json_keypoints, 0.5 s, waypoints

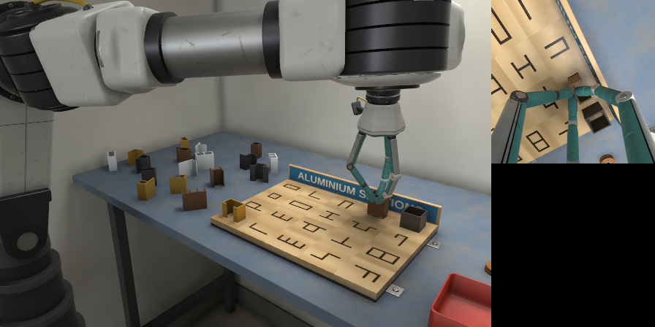R 565 -397 863, 9 0 -100, 56 -83 5, 0, tips 0 -6 199, 8 4 200, -5 2 199. Base. Camera -139 -729 1217, 66 67 -35, 71 -71 -2
{"arm": {"points": [554.6, -396.3, 982.3, 559.2, -388.3, 862.2, 570.5, -405.1, 863.3], "thumb": [0.0, -5.5, 198.7], "index": [7.6, 4.2, 199.6], "middle": [-4.9, 2.2, 198.7]}, "base": [0.0, 0.0, 0.000]}

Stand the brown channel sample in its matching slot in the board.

{"arm": {"points": [554.8, -396.5, 970.7, 559.4, -388.2, 850.6, 570.8, -405.3, 851.6], "thumb": [0.0, 0.5, 196.4], "index": [-4.5, -3.0, 194.7], "middle": [4.3, -2.2, 194.8]}}
